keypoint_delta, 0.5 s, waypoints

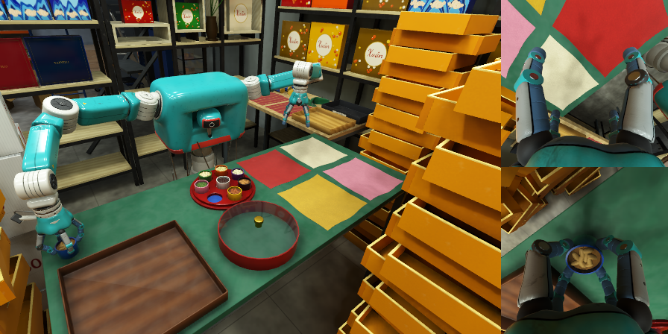R -512 613 541, 1 100 0, 63 0 77, 49, tips 0 -30 123, 31 0 123, 0 32 123, -32 0 123. L 222 438 1143, 0 100 1, -81 0 -59, 126, tips 0 73 123, 73 0 123, 0 -73 123, -73 0 123. Base. Camera 648, 2 52 85, 100 -4 0

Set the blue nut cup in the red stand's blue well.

R500464501510501511491501488t500509497i487500496m500486496r514500496 L500500501500500498500501498 B500500500
